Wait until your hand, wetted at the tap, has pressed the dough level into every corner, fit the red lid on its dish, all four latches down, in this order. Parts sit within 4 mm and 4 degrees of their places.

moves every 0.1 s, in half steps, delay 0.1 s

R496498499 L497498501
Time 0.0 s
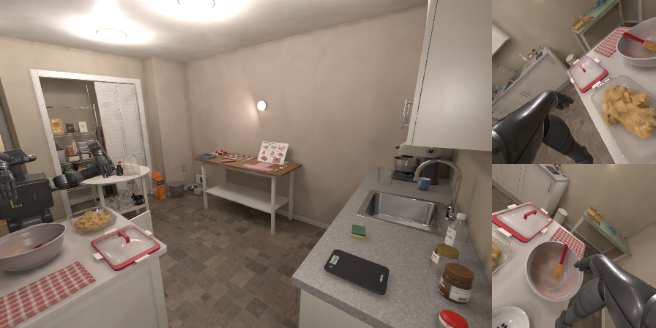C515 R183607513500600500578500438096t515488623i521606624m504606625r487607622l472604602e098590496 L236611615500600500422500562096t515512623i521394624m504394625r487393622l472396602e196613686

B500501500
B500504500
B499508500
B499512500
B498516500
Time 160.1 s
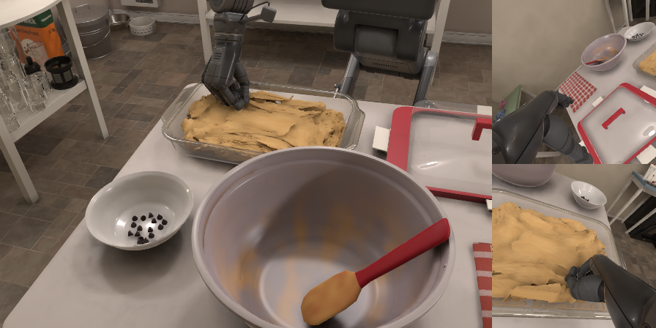C540 R490638465530595504440522423000t536568597i521542563m506540563r490538559l478537555e450579551 L625562419500600500544500590096t515512623i521394624m504394625r487393622l472396602e686562474

R497442512t496494509m500501501
Rt499499502
Rt501501498m499500500r500499500
Rt502503496
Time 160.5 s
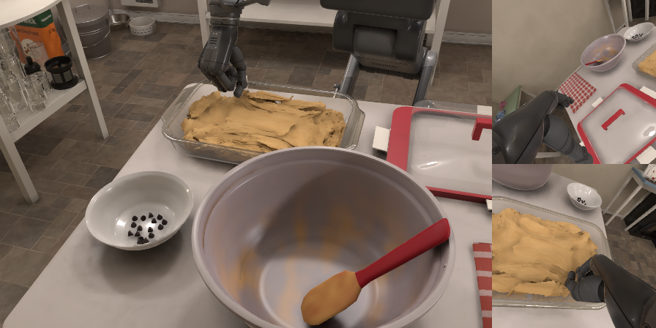C540 R489631467532595506439525425000t532562606i520542563m506541565r490538559l478537555e450576552 L624561419500600500544500590096t515512623i521394624m504394625r487393622l472396602e686562474

Rt501502497
Rt501502498
R500498503
R491480502499498498500
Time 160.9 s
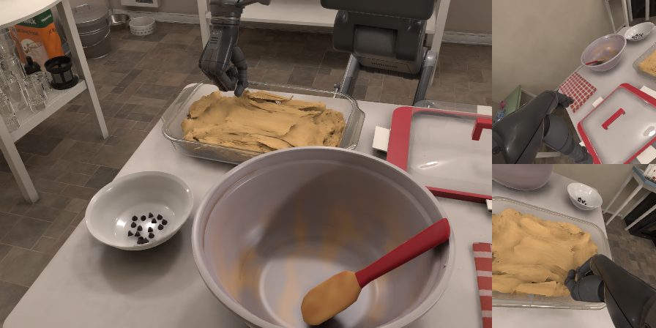C540 R490630467532595507439526425000t534564603i521542563m505540564r490537559l478537555e450576552 L624561419500600500544500590096t515512623i521394624m504394625r487393622l472396602e686562474

R478450501499496498500t500501499
R452436499500492500500
R424450499500488500500
R403470497500484500500e493494528
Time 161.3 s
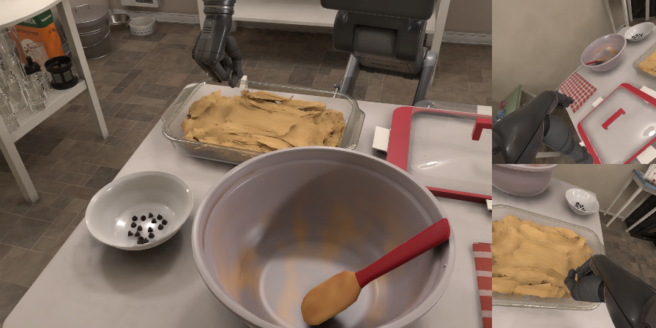C540 R486623467532594507441526423000t535565603i521542563m505540564r490537559l478537555e450573554 L624561419500600500544500590096t515512623i521394624m504394625r487393622l472396602e686562474

R396480498500482500500
R395482496500480500500
R398484497500480500500
R419488498498486501500
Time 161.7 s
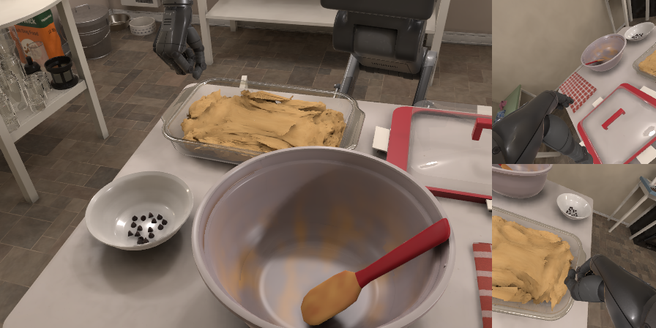C540 R467618466531594511450526417000t535565603i521542563m505540564r490537559l478537555e449573559 L624561419500600500544500590096t515512623i521394624m504394625r487393622l472396602e686562474

R457492500498492501500
hold
hold
hold
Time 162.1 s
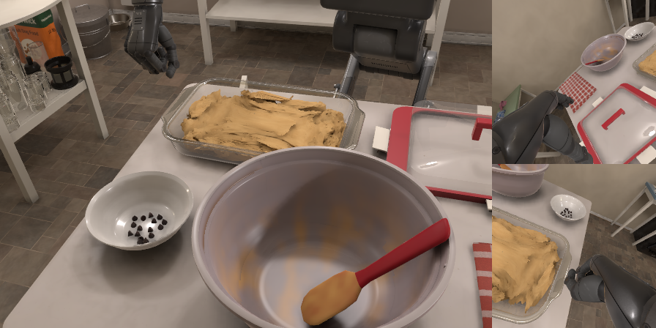C540 R456617466530594513456526414000t535565603i521542563m505540564r490537559l478537555e448574559 L624561419500600500544500590096t515512623i521394624m504394625r487393622l472396602e686562474

hold
hold
hold
hold
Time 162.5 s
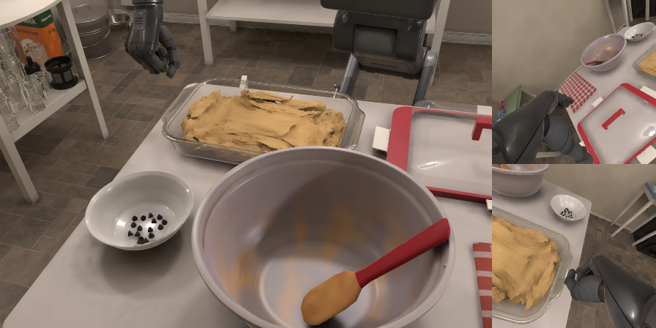C540 R456617466530594513456526414000t535565603i521542563m505540564r490537559l478537555e448574559 L624561419500600500544500590096t515512623i521394624m504394625r487393622l472396602e686562474

hold
hold
hold
hold
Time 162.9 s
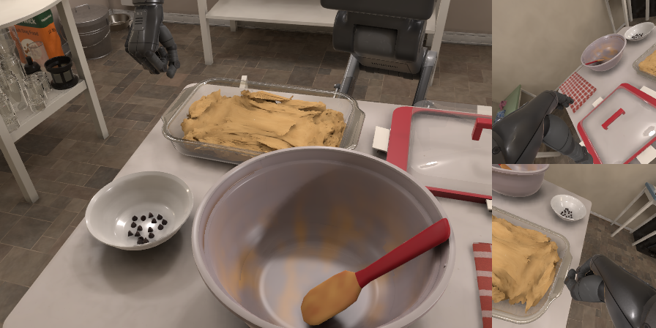C540 R456617465530594513456526414000t535565603i521542563m505540564r490537559l478537555e448574559 L624561419500600500544500590096t515512623i521394624m504394625r487393622l472396602e686562474

hold
hold
hold
hold
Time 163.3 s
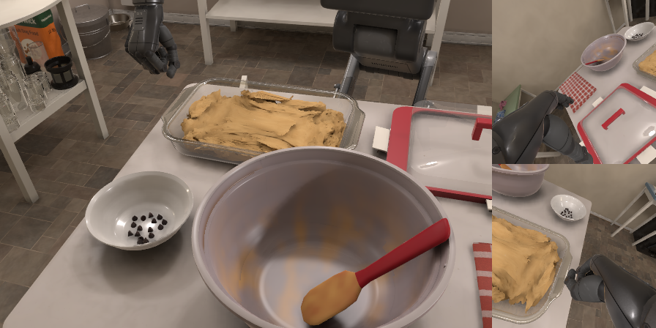C540 R456617465530594513456526414000t535565603i521542563m505540564r490537559l478537555e448574559 L624561419500600500544500590096t515512623i521394624m504394625r487393622l472396602e686562474

hold
hold
hold
hold
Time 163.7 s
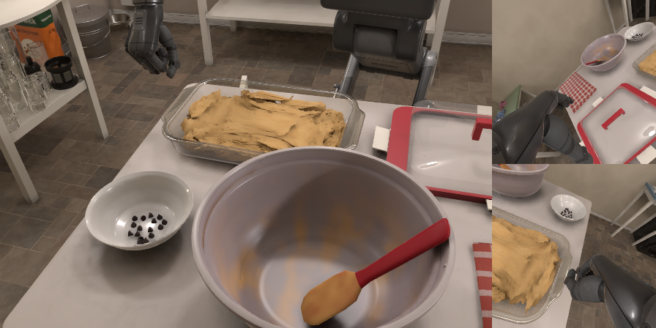C540 R456617465530594513456526414000t535565603i521542563m505540564r490537559l478537555e448574559 L624561419500600500544500590096t515512623i521394624m504394625r487393622l472396602e686562474

hold
hold
hold
hold
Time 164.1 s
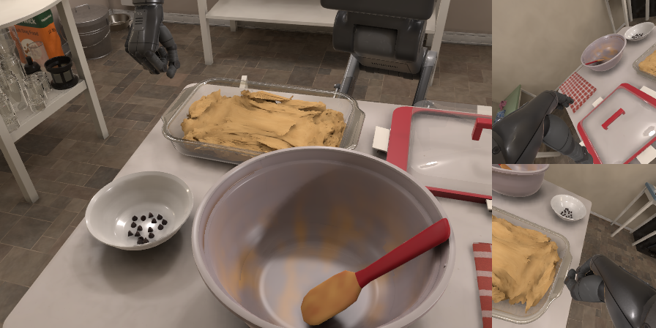C540 R456617465530594513456526414000t535565603i521542563m505540564r490537559l478537555e448574559 L624561419500600500544500590096t515512623i521394624m504394625r487393622l472396602e686562474

hold
hold
hold
hold
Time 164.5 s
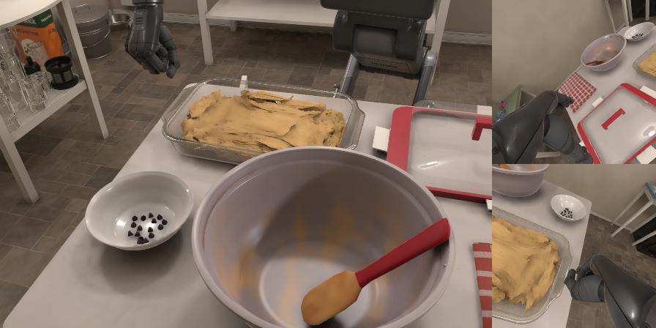C540 R456617465530594513456526414000t535565603i521542563m505540564r490537559l478537555e448574559 L624561419500600500544500590096t515512623i521394624m504394625r487393622l472396602e686562474

hold
hold
hold
hold
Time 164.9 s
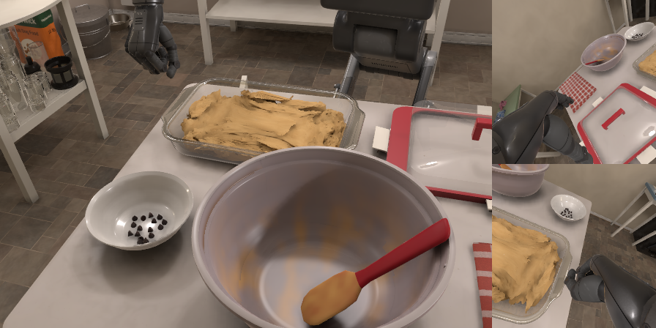C540 R456617465530594513456526414000t535565603i521542563m505540564r490537559l478537555e448574559 L624561419500600500544500590096t515512623i521394624m504394625r487393622l472396602e686562474

hold
hold
hold
hold
